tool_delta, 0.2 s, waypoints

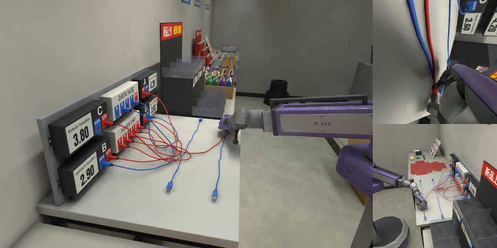R 228 501 1107, 48 60 64, -81 3 58, 0, tips 17 36 104, 19 59 104, 6 32 77, -9 29 70, -17 31 61. Base. Camera 1354, 1 39 92, 100 -2 0

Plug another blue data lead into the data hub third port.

R501500501500500500500t501505497i501493497m500500495r500500495l501500498 B500500500
